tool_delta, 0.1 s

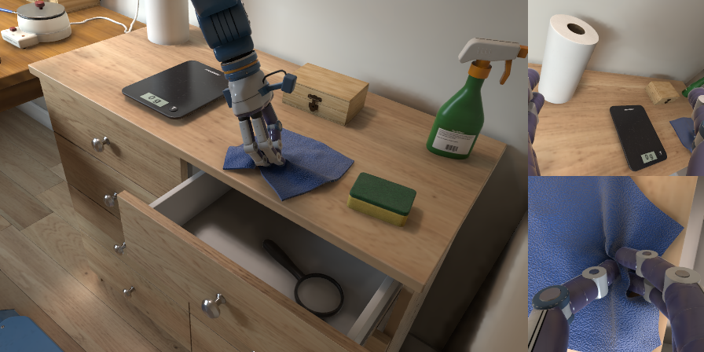R 51 450 620, 40 88 -25, -37 -9 -93, 0, tips 0 -5 145, 12 8 148, -12 12 143. L -400 165 993, 88 29 37, 46 -42 -78, 126, tips 0 75 146, 12 -74 147, -12 -74 147. Camera 478, 5 62 78, 100 -7 0

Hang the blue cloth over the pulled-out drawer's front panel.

R515528484504498504500t500528481i500472484m500487494 L499501499500500500500
